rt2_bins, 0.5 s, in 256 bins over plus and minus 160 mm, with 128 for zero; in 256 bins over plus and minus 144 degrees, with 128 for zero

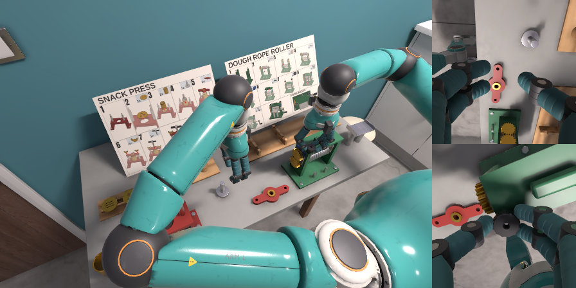R 368 16 168, 0 1 -100, -31 -95 -1, 20, tips 0 -19 146, 12 18 147, -12 19 148. L 365 284 221, -1 0 -100, 100 0 -1, 28, tips 0 23 145, 12 -22 147, -12 -22 147. Base. Camera 54 446 726, 61 -24 -75, -41 -91 -5

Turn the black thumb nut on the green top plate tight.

0 129 127 128 128 128 82 252 128 143 122 128 122 125 128 120 123 128 128 128 128 128 128 198 128 128 128 128 128 128 128 128 128 128 128 128
